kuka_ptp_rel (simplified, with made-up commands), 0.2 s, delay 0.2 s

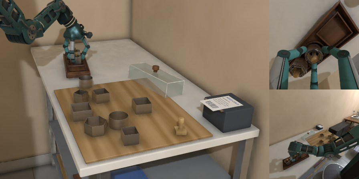R joints -6 35 71 -28 -77 -135, 619 4 50, 1 0 -100, -77 64 -1, 49, tips 0 -33 153, 29 17 152, -28 16 153. Torso joints 667. Camera -629 -808 541, 85 35 -40, 39 -92 2

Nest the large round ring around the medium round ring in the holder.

PTP_REL {A1 2.66, A2 -1.68, A3 8.37, A4 0.77, A5 -5.44, A6 -3.82}
GRIP(69.0)
SET_thumb({thumb_x 0.0, thumb_y -1.8, thumb_z 0.0})
SET_index({index_x 1.8, index_y 1.0, index_z 0.0})
SET_middle({middle_x -1.8, middle_y 1.2, middle_z 0.0})
